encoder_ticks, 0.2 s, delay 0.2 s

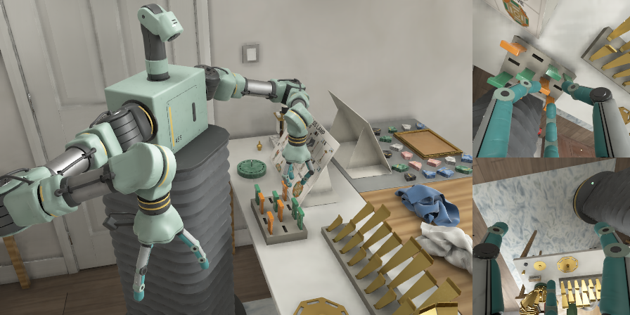R joints 111 86 -93 119 -128 132 76, 336 -453 371, 0 0 -100, 0 100 0, 142, tips 0 -82 147, 71 41 147, -71 41 147. L joints 65 53 -75 127 -144 117 44, 383 236 194, -1 1 -100, 98 20 0, 40, tips 0 28 147, 24 -14 147, -24 -14 146. Torso joints 434. Base. Camera 762 -938 969, -40 78 -49, 89 45 -3
3314,3023,986,3400,590,3549,2916,142,0,-82,147,71,41,147,-71,41,147,2787,2647,1193,3491,407,3377,2550,40,0,28,147,24,-14,147,-24,-14,146,434,0,0,2048

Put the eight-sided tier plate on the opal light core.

3314,3024,986,3401,590,3549,2916,142,0,-82,147,71,41,147,-71,41,147,2790,2432,1149,3332,347,3379,2601,40,0,27,147,24,-14,146,-25,-14,147,434,0,0,2048
